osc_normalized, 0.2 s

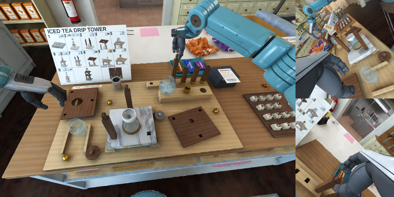R 690 -201 979, 0 0 -100, 100 3 0, 39, tips 15 20 124, 24 74 126, 7 73 125. L 469 303 944, 0 0 -100, -27 96 0, 39, tips 15 -20 124, 24 -74 125, 6 -74 126. Base. Camera 158 -7 1321, 63 -6 -78, -10 -100 0

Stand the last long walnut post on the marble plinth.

[0.003, -0.004, -0.126, 0.000, 0.000, 0.000, 0.19, 0.000, 0.000, 0.000, 0.000, 0.000, 0.000, 0.000, 0.000, 0.000, 0.000, 0.000, 0.000, 0.000, 0.000, 0.000, 0.19, 0.000, 0.000, 0.000, 0.000, 0.000, 0.000, 0.000, 0.000, 0.000, 0.000, 0.000, 0.000]
